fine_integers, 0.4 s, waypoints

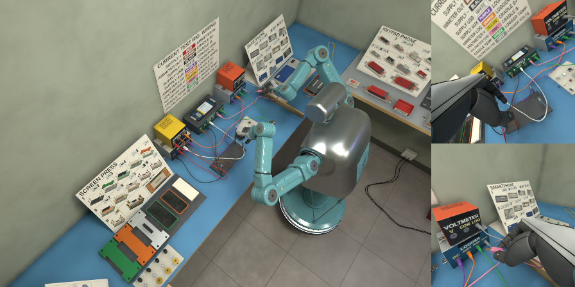R 579 -87 159, 62 23 -75, 35 -94 0, 0, tips 16 36 124, 16 56 126, 7 44 63. L 469 309 224, 0 -3 -100, -100 -6 0, 11, tips 15 -28 125, 15 -66 125, 6 -43 74. Base. Camera 122 1046 1474, 31 -44 -85, -82 -57 -1
57923,-8703,15921,-27779,-4971,-10579,0,1582,3577,12438,1600,5648,12567,662,4394,6300,46946,30925,22399,22757,-21333,397,1141,1474,-2797,12466,1542,-6568,12539,613,-4307,7408,0,0,0

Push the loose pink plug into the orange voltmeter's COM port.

60875,-8338,15449,-28551,-3108,-10732,0,1692,4472,12141,1800,4648,12167,662,4494,6300,46938,30924,22409,22760,-21337,398,1115,1422,-2819,12387,1547,-6492,12530,602,-4319,7431,8,-9,-1
